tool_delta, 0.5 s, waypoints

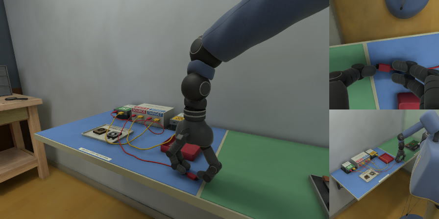R 90 318 434, 3 100 -1, -77 3 63, 32, tips 0 -28 158, 15 26 160, -15 27 160. Base. Camera 332, 0 26 97, 100 -2 0

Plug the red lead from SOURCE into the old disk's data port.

R501508482499502571494t500502499i500498501m500497500 B500500500
